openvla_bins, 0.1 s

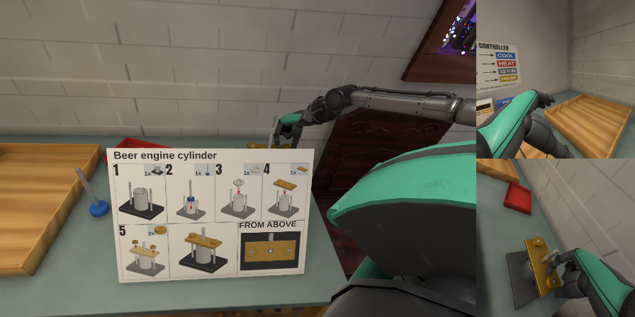R 146 -38 688, -5 76 65, -66 -52 55, 6, tips -4 32 125, 32 62 126, 6 44 75, -10 41 66, -21 40 60. L -500 186 274, -13 2 99, 84 53 10, 96, tips 15 12 123, 21 -106 124, 4 -106 125, -13 -107 122, -28 -104 102. Base. Head -41 37. Camera 555, 6 -75 -66

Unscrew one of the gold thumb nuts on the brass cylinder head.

128 128 128 128 128 128 46 134 126 128 123 130 128 128 128 128 128 128 128 128 128 128 128 128 128 128 128 128 255 128 128 128 128 128 128 128 128 128 128 128 128 128 128 128 128 128 128 128 128
